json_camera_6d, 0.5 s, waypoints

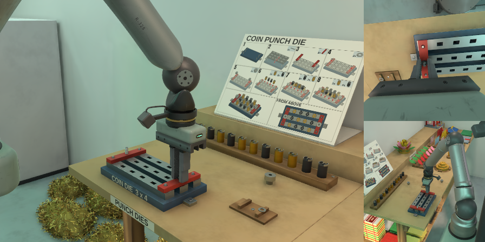R -5 119 789, -1 96 29, -69 -22 69, 15. Base. Camera 405, 1 -96 -29
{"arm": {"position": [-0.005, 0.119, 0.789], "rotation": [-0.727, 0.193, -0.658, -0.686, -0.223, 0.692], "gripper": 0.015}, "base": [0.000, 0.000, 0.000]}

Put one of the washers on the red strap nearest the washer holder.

{"arm": {"position": [-0.005, 0.119, 0.789], "rotation": [-0.727, 0.194, -0.659, -0.686, -0.223, 0.692], "gripper": 0.030}, "base": [0.000, 0.000, 0.000]}
